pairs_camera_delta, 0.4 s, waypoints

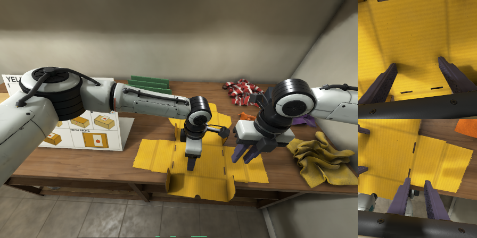R 209 135 460, -6 68 73, 100 7 1, 30. L 50 150 551, 0 66 75, -12 74 -66, 90. Base. Head 0 49. Camera 534, 0 -66 -75

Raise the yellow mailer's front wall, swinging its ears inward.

R: position x=-9 y=+32 z=-28 rotation rx=-1.3 ry=+1.5 rz=-1.3 | L: position x=+1 y=+12 z=+8 rotation rx=+0.3 ry=-0.9 rz=-1.3 | base forward=+0 left=+0 turn_left=+0.0 | head pan=+0.1 tilt=-0.1
